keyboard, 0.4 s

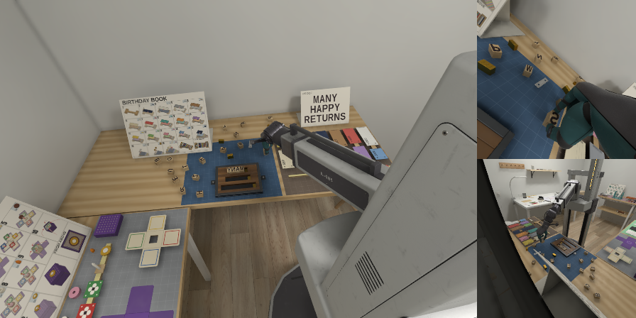R 66 802 816, 0 100 0, -9 0 100, 5, tips 15 30 121, 15 67 123, 7 33 80, -8 29 72, -17 31 63. Base. Camera 848, -6 72 69, 100 8 0

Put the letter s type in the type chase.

> a29 r30 s28 q26 x5 middle 0 -1 -5 ring 0 -1 -5 little 0 1 -3
